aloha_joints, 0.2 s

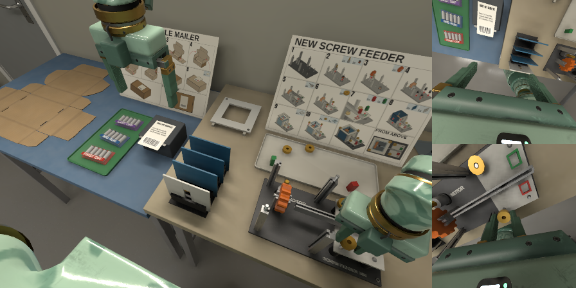R joints 104 43 -116 129 -123 83 -102, 349 -166 940, 0 0 -100, -25 -97 0, 27. L joints 130 63 -108 119 147 -115 92, 394 293 1134, 0 0 -100, 0 -100 0, 110. Torso joints 350. Base. Camera 133 31 1383, 59 26 -76, 39 -92 0
[2.273, 1.105, -1.891, 2.075, 2.563, -2.004, 1.603, 1.00, 1.818, 0.746, -2.031, 2.258, -2.142, 1.448, -1.789, 0.24, 0.350, 0.000, 0.000, 0.000]

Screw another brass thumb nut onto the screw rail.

[2.273, 1.105, -1.891, 2.075, 2.563, -2.004, 1.603, 1.00, 1.805, 0.745, -2.038, 2.250, -2.154, 1.439, -1.787, 0.01, 0.350, 0.000, 0.000, 0.000]
